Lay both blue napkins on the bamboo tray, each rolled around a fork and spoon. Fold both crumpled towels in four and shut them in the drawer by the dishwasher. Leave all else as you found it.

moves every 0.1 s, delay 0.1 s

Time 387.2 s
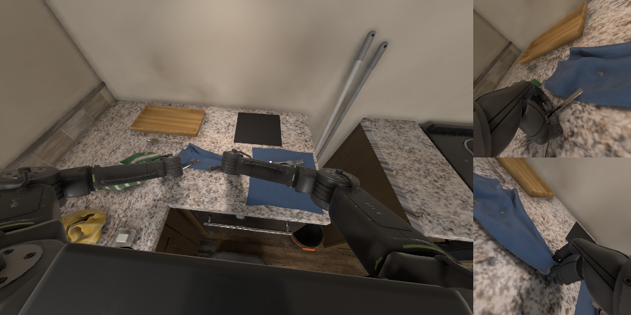C555 R489650344500600501497499600000t510550598i519547605m503543605r490540602l477541592e560595292 L430655340500600500561500421005t515473590i515449591m505464562r492466555l482467550e388579283 E506554

Lt500497499i501503499m500500498r500499498l500500498
Lt499500500i499500500m500500501r500500501l501500500
Lt500498500i500502500m500500499r499500500
Lt500500501i500501501m500500501r500500501l500500501
Li500501500
Lt500497499i500503499m500500499r500500499l500500499
Lt500500501i500501500m500500501r500500501l501500500
Lt500498499i500502499m500500499r500500499
Lt500499501i500500501m500500501r500500501l500500501
Lt500499500i500501500
Lt500497499i500503499m500500498r500500498l500500498
Lt500496500i501504500m500500501r500500501l501500500
Li501504500r500500501
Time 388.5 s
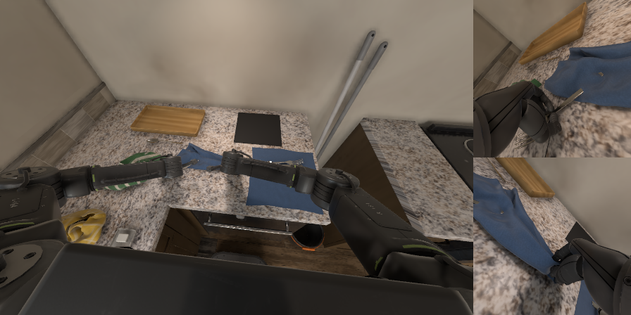C555 R489650344500600501497499600000t510550598i519547605m503543605r490540602l477541592e560595292 L430655340500600500561500421000t515469590i515453591m505464561r492466555l482467550e388579283 E506554

Lt500499500i500501500r500500501l500500501
Lt500497498i500503498m500500498r500500498l500500499
Li500503497l500500498
Lt501495498i501505498m500500497r500500497
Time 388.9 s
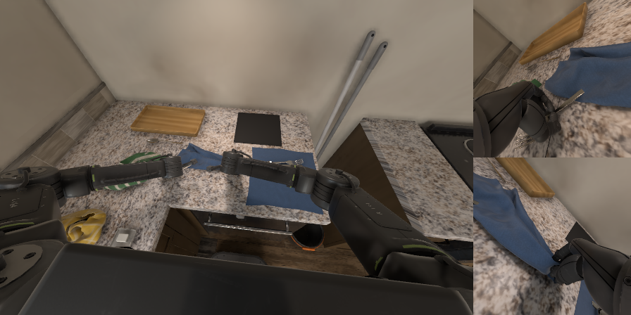C555 R489650345500600501497499600000t510550598i519547605m503543605r490540602l477541592e560595292 L430655340500600500561500421000t515468590i516453591m505464561r492466554l482467549e387579283 E506554

Lm500500497l501500498
Lr500500498l501500498
Lm500500497r500500498
Lr500500498l500500498
hold
Lm500500498r500499498
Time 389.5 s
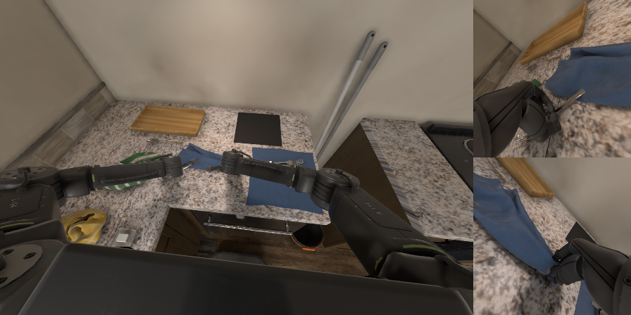C555 R489650345500600501497499600000t510550598i519547605m503543605r490540602l477541592e560595292 L430655340500600500561500421000t515468591i516454592m505464556r492467551l483467546e387579283 E506554

hold
Lm500499498l500499499
hold
hold
Lr500499499l500499499
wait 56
Lt501496498i500504498
Lt500498499i500502499
L500499498t500501500i501500500
Li500499500
Lt500502500i500498500
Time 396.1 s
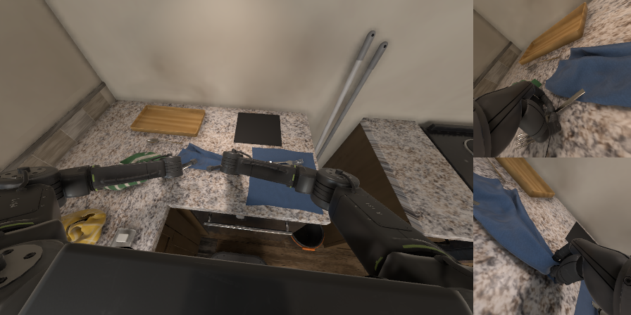C555 R489650345500600501497499600000t510550598i519547605m503543605r490540602l477541592e560595292 L430655340500600500561500421000t515469591i516454592m505463554r492465548l482465544e387579283 E506554

Lt500503500i499497500
Lt500504500i499495500
Lt500502500m500501504r500501503l500501503
Lt500501500m500501506r500501504
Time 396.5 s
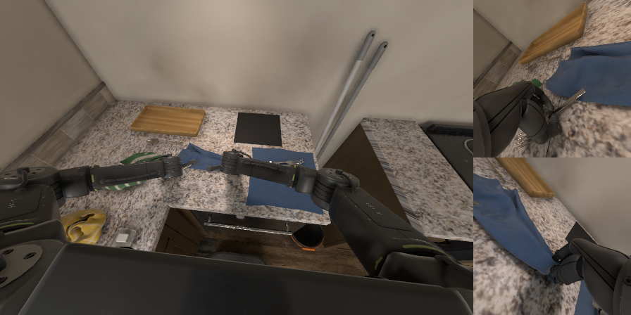C555 R489650344500600501497499600000t510550598i519547605m503543605r490540602l477541592e560595292 L430655340500600500561500421003t515472591i515450592m505463554r492465548l482465544e387579283 E506554

Lt500502500i500498500m500501506r500501503
Lm500500504r500500502
Lt500501500m500499503r500500502l500500501
L501500499
L501502499r500500502l500500501
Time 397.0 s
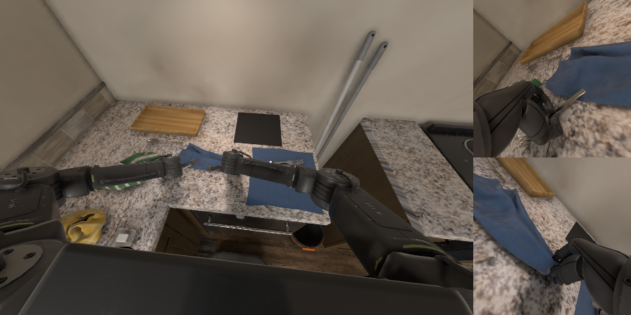C555 R489650344500600501497499600000t510550598i519547605m503543605r490540602l477541592e560595292 L430655340500600500561500421006t515474591i515447592m505464561r492466553l482466547e387579283 E506554

L501503499r500500502l501501503
L501503499
hold
hold
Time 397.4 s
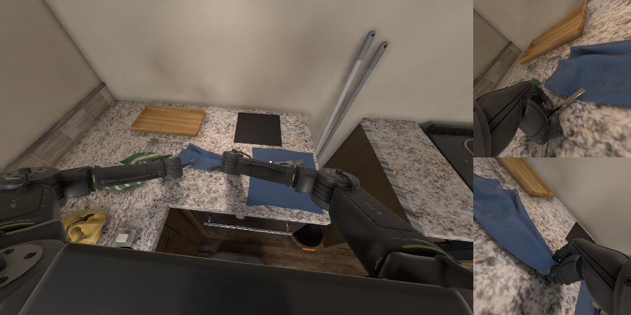C555 R489650344500600501497499600000t510550598i519547605m503543605r490540602l477541592e560595292 L430656340500600500561500421006t515474591i515447592m505463562r492466555l482467550e388579283 E506554

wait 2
Lt500498499i500503499m500500499r500500499l500500499
Lt500498500i500502500m500501500r500501500l499500500
Lt500499499i500502499l500500499
Lt500497499i500503499m500500498r500500498l500500499
Lt500501500i500501500m500500501r499500500l501500500
Lt500499499i500502499m500499500
Lt500500501i500500501m500500502l500500501
Lt500499500i500501500m499500500
Lt500497499i500503499m500500498r500499498l500500498
Lt500500501i500500501m500500501r501500500l501500500
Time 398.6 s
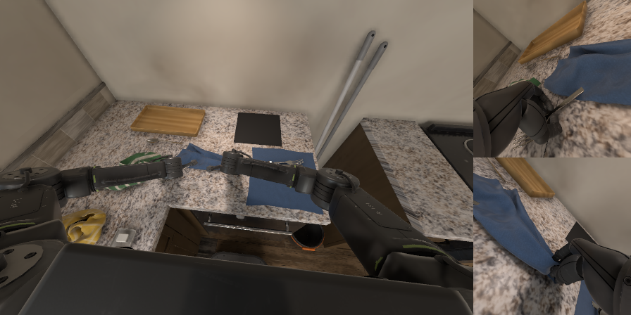C555 R489650344500600501497499600000t510550598i519547605m503543605r490540602l477541592e560595292 L430656340500600500561500421001t515471590i515451591m505464562r491466555l482467550e388579283 E506554

Lt500498500i500502500m500499500
Lt500497499i500503499m500500498r500500498l500499499
Lt500496498i501504498l500500498
Lm500500497
Lt500497499m500500497r500500498l501500498
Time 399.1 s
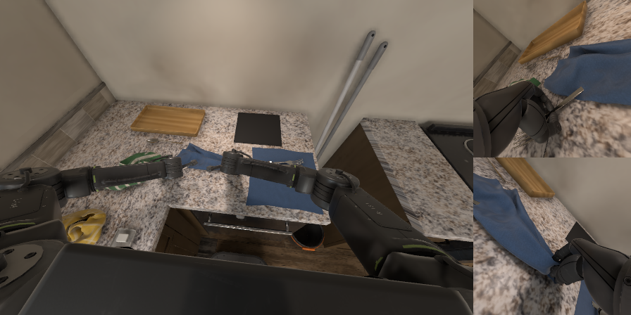C555 R489650344500600501497499600000t510550598i519547605m503543605r490540602l477541592e560595292 L430656340500600500561500421000t515469589i516453591m505463560r492466553l482467548e388579283 E506554

Li500503499r500500498
Lm500500497r500500498l501500498
Lr500500498l500500498
Lt501497499m500500498r500499498
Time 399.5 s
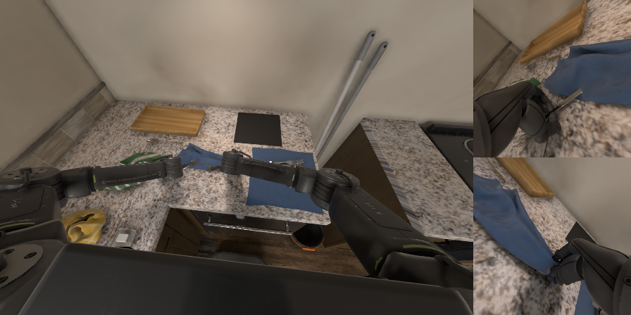C555 R489650344500600501497499600000t510550598i519547605m503543605r490540602l477541592e560595292 L430656340500600500561500421000t515469590i516453591m505463556r492466551l483467546e388579283 E506554

Lm500499498l500499499
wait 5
L500497499t500493497i501506497m500500501r500499499
L500495499t501490495i502510494l500499499
L500493498t501489495m500500499
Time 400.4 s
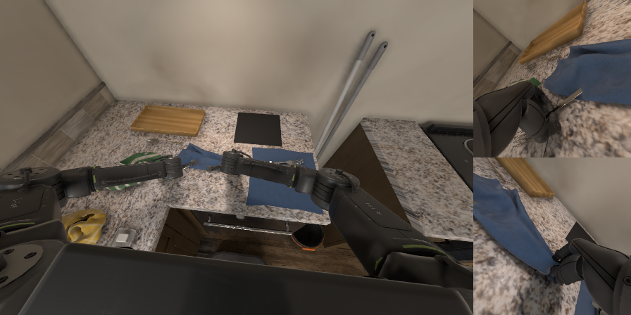C555 R489650344500600501497499600000t510550598i519547605m503543605r490540602l477541592e560595292 L430656340500600500561500421000t515468590i516453591m505462554r492465549l482466544e388579283 E506554

L500493498i502510494r500499499
L500494498i501510494l500500499
L500496499t502490495
hold
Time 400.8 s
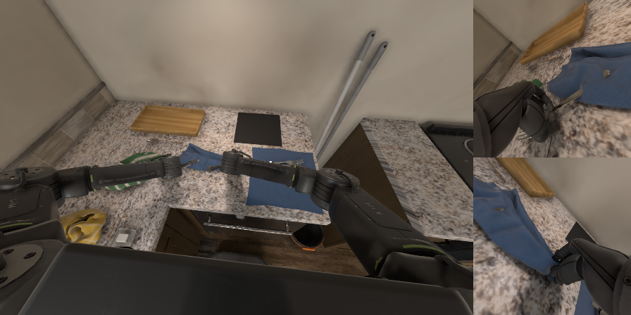C555 R489650344500600501497499600000t510550598i519547605m503543605r490540602l477541592e560595292 L430654339500600500561500421000t514467589i516454591m505462553r492464548l482465543e387578282 E506554

hold
hold
R501498499 L500497500500503500500
R501497499 L499494501500506500500
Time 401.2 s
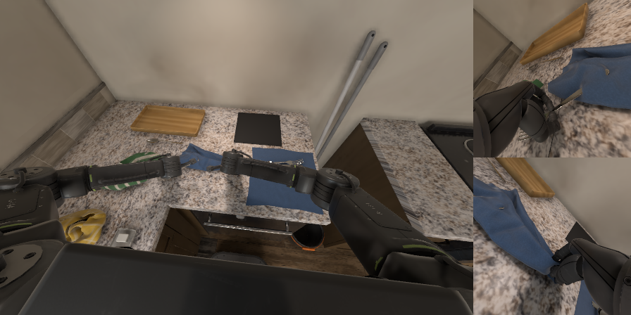C555 R489650344500600501497499600000t510550598i519547605m503543605r490540602l477541592e560595292 L430654340500600500561500421000t514467589i516454591m505462553r492464548l482465543e387578282 E506554

R501496499 L497490503500510500500
R501495500 L496488504500513500500
R501494500 L494487505500515500500
R501493500 L495488505500516500500
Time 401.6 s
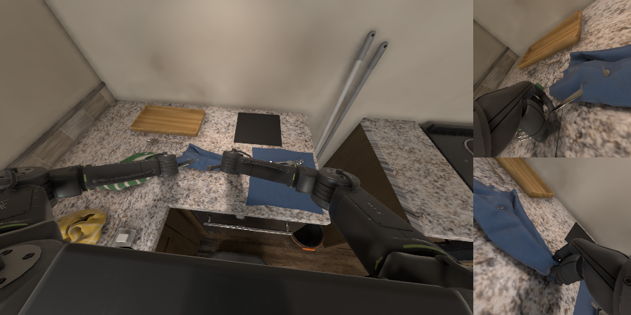C555 R489649345500600501497499600000t510550598i519547605m503543605r490540602l477541592e560595292 L429652341500600500554500416000t514467589i516454591m505462553r492464548l482465543e385576281 E506554

R501493500 L495488505500517500500
R501493500 L496489506500517499500
R502493500 L496490506500517499500
R502493500 L495491507500517500500
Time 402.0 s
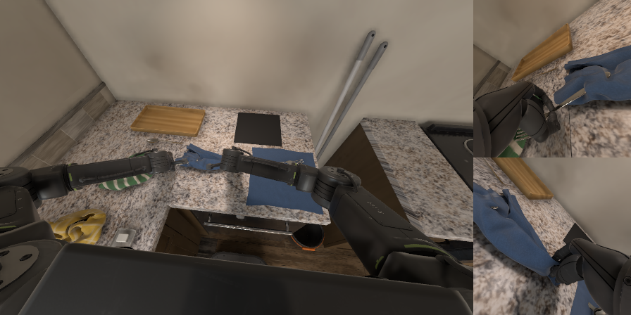C555 R489647345500600501497499600000t510550598i519547605m503543605r490540602l477541592e560594292 L427648343500600500536500407000t514467589i516454591m505462553r492464548l482465543e381572278 E506554

R502493500 L496491507501517500500
R502492500 L496491507501516500500
R503493500 L497492506501515500500
R503493500 L497494505500513500500
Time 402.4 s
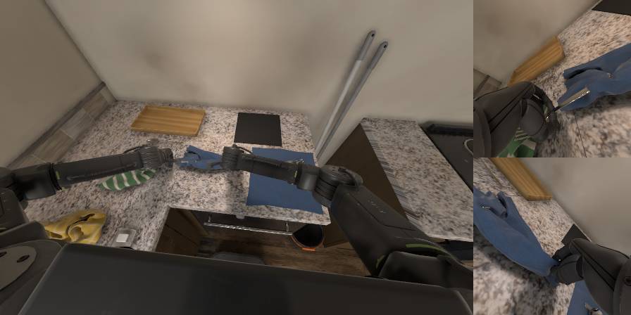C555 R489645345500600501497499600000t510550598i519547605m503543605r490540602l477541592e561594293 L426645346500600500518500402000t514467589i516454591m505462553r492464548l482465543e379569275 E506554

R503495500 L498496504500511500500
R502496499 L499497503500508500500
R501497499 Lt503490495r499500499
L500498500500502500500
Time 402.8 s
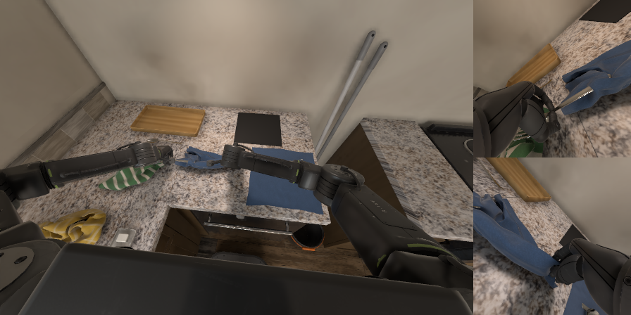C555 R490643346500600501497499600000t510550598i519547605m503543605r490540602l477541592e562593293 L425644348500600500504500400000t514467589i516454591m505462553r492464548l482465543e378567274 E506554

hold
hold
hold
hold
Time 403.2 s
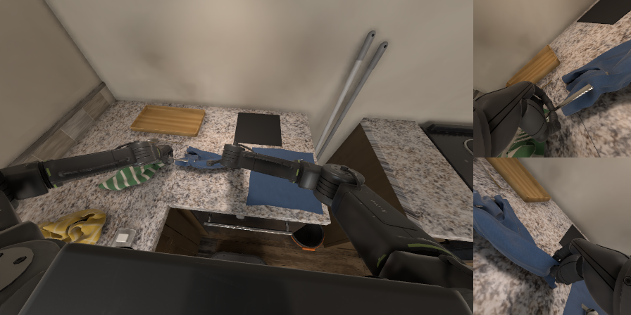C555 R490643346500600501497499600000t510550598i519547605m503543605r490540602l477541592e562593293 L424644348500600500502500400000t515467589i516454591m505462553r491464547l482465543e378567274 E506554

hold
R503499499 L499499499
R504499499 L497499498e500497501
R506500499 L495499498e499496500
R507500498 L495499498
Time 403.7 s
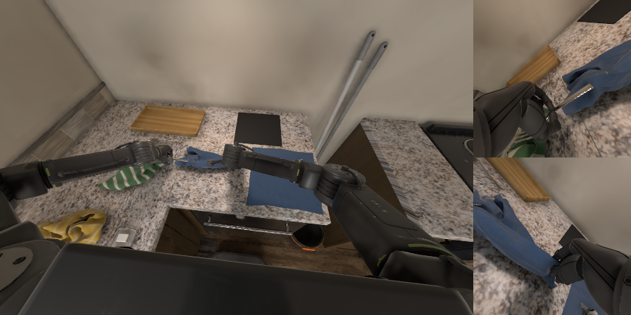C555 R490643346500600501497499600000t510550598i519547605m503543605r490540602l477541592e562593293 L424644348500600500502500400000t515467589i516454591m505462553r491464547l482465543e378567274 E506554

R507500498 L494498499
R507499499 L494498499
R507499499e505496501 L493498499
R508499499 L493499499
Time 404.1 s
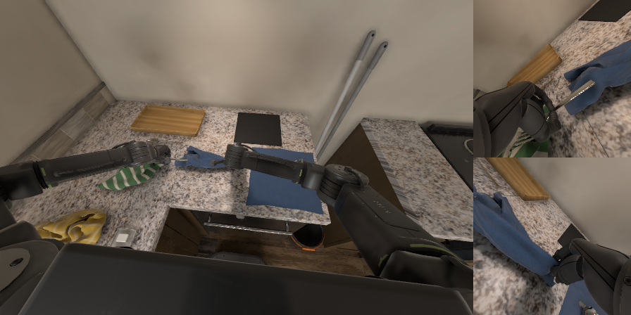C555 R492643346500600501497499600000t510550598i519547605m503543605r490540602l477541592e564593293 L421643348500600500502500400000t516467589i516454591m505462553r491464547l482465543e377565273 E506554

R508499499 L493499499
R508500499 L493499498
R508499499 L493498498
R508499499 L493498498
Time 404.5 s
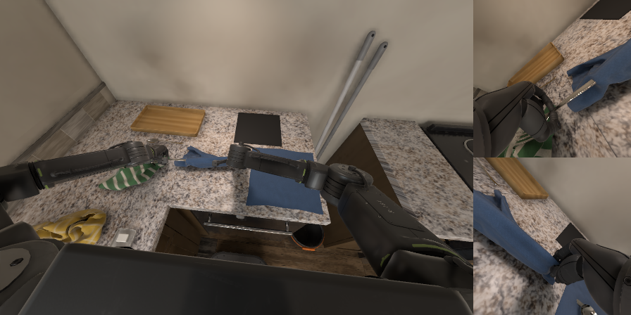C555 R494643346500600501497499600000t510550598i519547605m503543605r490540602l477541592e566592293 L419644348500600500502500400000t516467589i516454591m505462553r491464547l482465543e377565272 E506554

R508499498 L493499499
R507500498 L494499499
R507500499 L494499499
R506500499 L495498499
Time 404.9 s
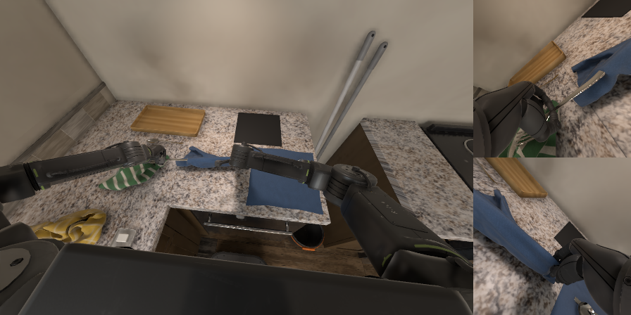C555 R497643346500600501497499600000t510550598i519547605m503543605r490540602l477541592e568592292 L416644348500600500502500400000t516467589i516454591m505462553r491464547l482465543e376564271 E506554

R505499499 L495498499
hold
R502499499
hold
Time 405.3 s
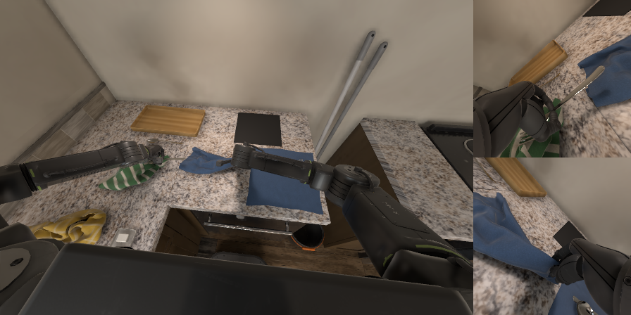C555 R498643346500600501497499600000t510550598i519547605m503543605r490540602l477541592e569592292 L415643348500600500502500400000t516467589i516454591m505462553r491464547l482465543e376563270 E506554

hold
hold
hold
L501499498
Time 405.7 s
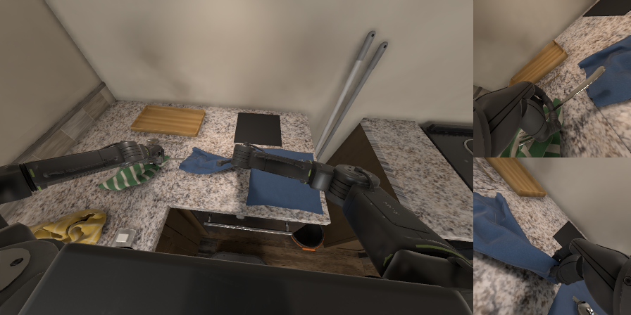C555 R498643346500600501497499600000t510550598i519547605m503543605r490540602l477541592e569592292 L415643348500600500502500400000t516467589i516454591m505462553r491464547l482465543e376563270 E506554

hold
hold
hold
hold
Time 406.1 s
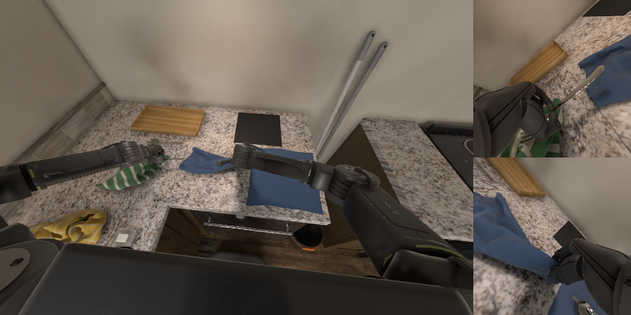C555 R498643346500600501497499600000t510550598i519547605m503543605r490540602l477541592e569592292 L415643348500600500502500400000t516467589i516454591m505462553r491464547l482465543e375563270 E506554

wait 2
L501499499
hold
L501499500
L501498506501501500500
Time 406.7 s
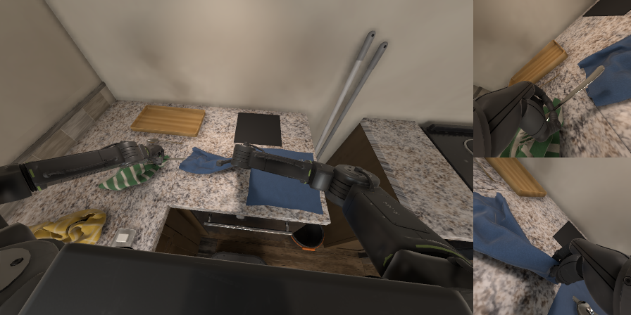C555 R498643346500600501497499600000t510550598i519547605m503543605r490540602l477541592e569592292 L415643348500600500502500400000t516467589i516454591m505462553r491464547l482465543e375563270 E506554

R502500498 L501497514502502500500
R503501498 L499497525504504500500
R503502498 L497497532505505500500
R504502498 L494497536506505501500
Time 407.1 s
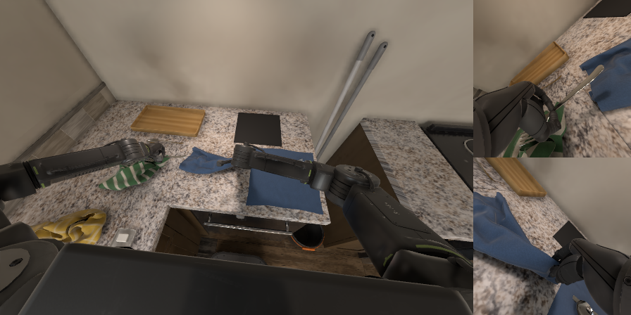C555 R498643346500600501497499600000t510550598i519547605m503543605r490540602l477541592e569592292 L415643352500600501500501400000t516467589i516454591m505462553r491464547l482465543e377564272 E506554

R504503497 L491497536506505501500
R505504496 L487498534506505500500
R505506496 L484501532506506500500
R505509495 L479506529507506500500
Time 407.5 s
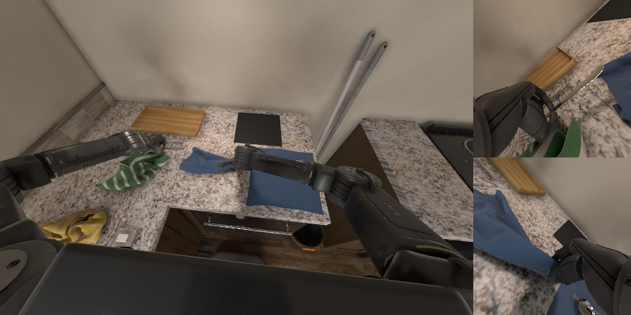C555 R499645345500600501497499600000t510550598i519547605m503543605r490540602l477541592e570593291 L412643364501600507494507400000t516467589i516454591m505462553r491464547l482465543e380566278 E506554

R505512495 L477512526506505500500
R505514495 L482517518505504500500
R504514495 L489520509503502500500e512508514
R504511496 L496520502
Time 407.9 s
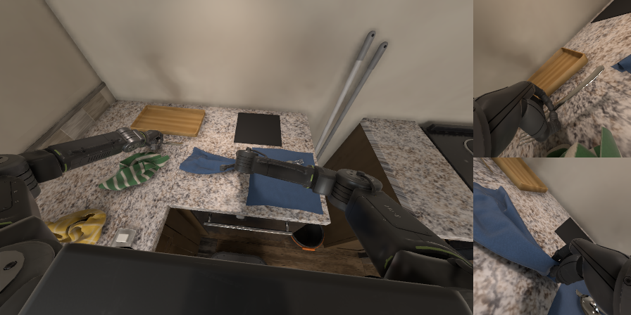C555 R501648344500600501497499600000t510550598i519547605m503543605r490540602l477541592e571594289 L405646374502599513488514402000t516467589i516454591m505462553r491464547l482465543e383568282 E506554

R503508497 L500517500
R502505498 L500511499
hold
hold
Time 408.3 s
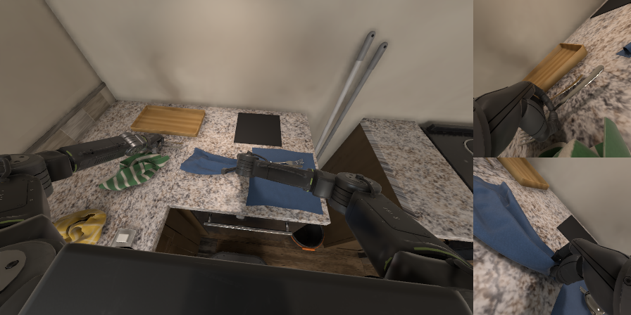C555 R501652343500600501497499600000t510550598i519547605m503543605r490540602l477541592e571596288 L404653375502599515487515402000t516467589i516454591m505462553r491464547l482465543e386571285 E506554

hold
hold
hold
hold
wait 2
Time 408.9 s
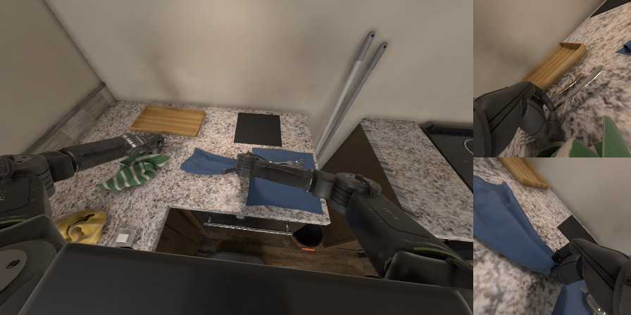C555 R501652343500600501497499600000t510550598i519547605m503543605r490540602l477541592e571596288 L403653375502599515487515402000t516467589i516454591m505462553r491464547l482465543e386571285 E506554

L502499498
L502500498
L502502498
L501504498
L501505499
L501505499
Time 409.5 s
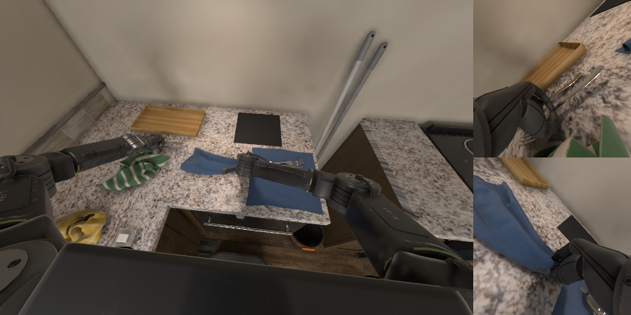C555 R501652343500600501497499600000t510550598i519547605m503543605r490540602l477541592e571596288 L404654375502599515487515402000t516467589i516454591m505462553r491464547l482465543e386572285 E506554

hold
L502502498
hold
hold
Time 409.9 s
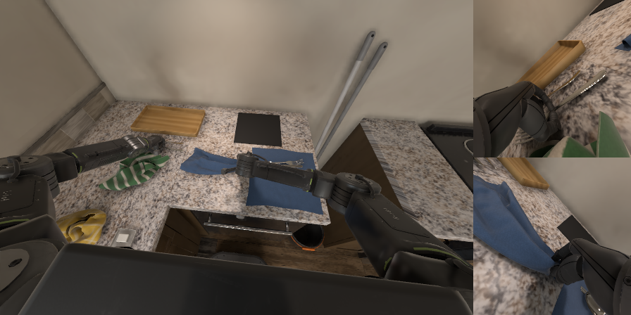C555 R501652343500600501497499600000t510550598i519547605m503543605r490540602l477541592e571596288 L403656375502599515487515402000t516467589i516454591m505462553r491464547l482465543e387573286 E506554

hold
Lt502492497i501509495
Rt505507496i498486494m501495497r500502500l500502500 Lt501497499i501504498
Rt503494503i499494498m501499499r500505500l500504500 Lt500501500i501500500
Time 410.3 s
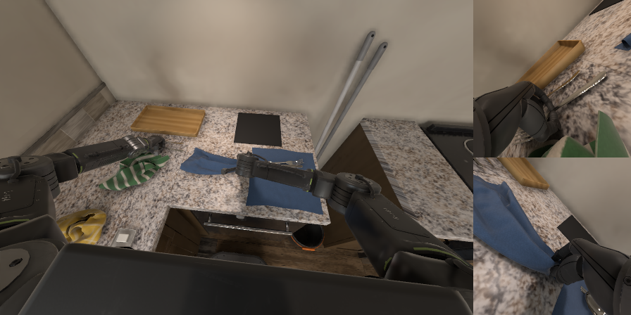C555 R501652343500600501497499600000t510550598i519547605m503543605r490540602l477541592e571596288 L404656375502599515487515402000t516467590i516454591m505462553r491464547l482465543e387573286 E506554

Rt502483506i499500500m501503500r500507500l500507500 Li501500500
Rt502481507m501504501r500506500l500505500 Lt500499499
Rt502478508i498500500m501505501r500504500l500504500
Rt502475507i497500499m500506501r500503500l500503500 Lt500501499i500499499
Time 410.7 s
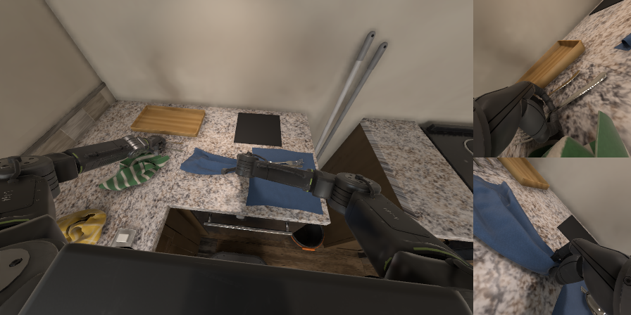C555 R501652343500600501497499600000t512547599i520549606m503544604r490546602l477547592e571596288 L404656375502599515487515402000t516469590i517452592m505462553r491464547l482465543e387573286 E506554

Rt503470507i497502499m501510501r500504500l500505500 Lt500502499i499498499
Rt502478503i497501499 Li499498499
Rt500498500i500502500m500502500 Lt500501500
Rt499504499i501503500m500501500r500503500l500503500 Lt499502501i499497500m500501504r500500501l501502502
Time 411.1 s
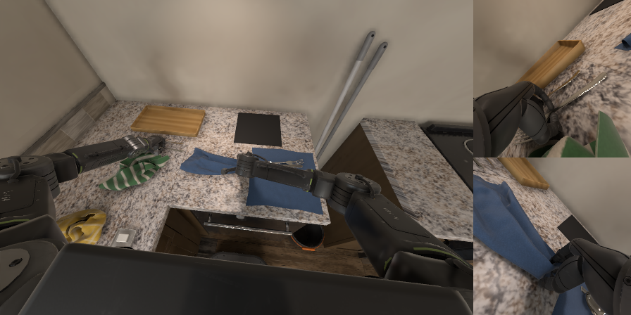C555 R501652343500600501497499600021t514518606i516550605m504553605r490550602l477552592e571596288 L404656375502599515487515402002t516471589i516451591m505462553r491464547l482465543e387573286 E506554

Rt499507499i502504500r500503500l500503500 Lt499503501m500500505r500502505l500502505
Ri501503500m500501500 Lm500500505r500501504l500501503
Lm500500505r501502504l500500502
Rt499499499i500502500m500502500r500503500l500502500 Lt500502500i500498500m500501504r501502503l501500501
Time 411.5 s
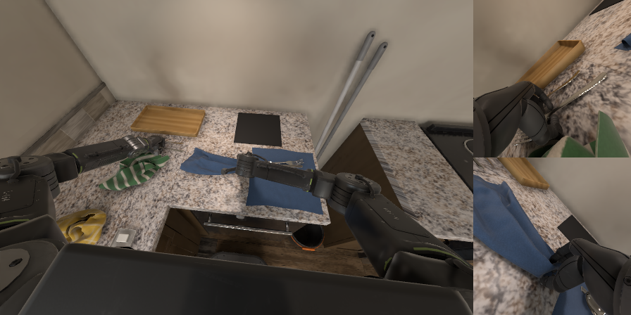C555 R501652343500600501497499600016t513525605i518553605m504553605r490553602l477555592e571596288 L404656375502599515487515402005t515473590i515448591m505463558r491465551l481467546e387573286 E506554

Rt499497500i500503500m500503500r500503500l500503500 Lm500501503
R501498498 Lm500500502r500500502l500500501
Ll500500501
Rt500498500i500502500m500502500r500502500l500502500 Lt499501500i499499500l500500501
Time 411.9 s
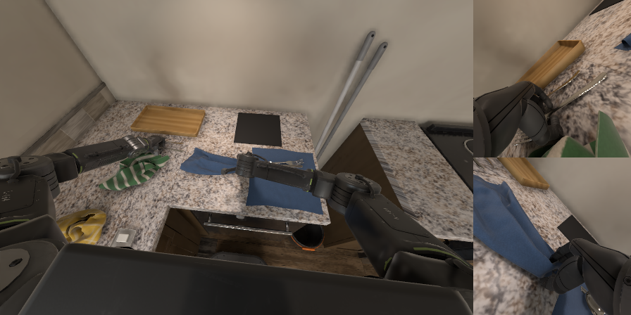C555 R501652343500600501497499600021t512523605i518556605m504556605r490556602l477558592e571596288 L404656375502599515487515402007t515475590i515446591m505464562r492467554l482467547e387573286 E506554

R501498499t500497500i500503500m500503500r500503500l500503500 Lr500500501l500500501
R501496499t500498500i500501500m500502500r500502500l500502500 L501496498t500501500r500500501l500500501
R501481499t500496500i500504500m500504500r500504500l500504500 L501482498l500500501
R503465499501500500500t500498500i500502500m500502500r500502500l500502500e507486509 L502464496t500502500i500499500l500500502
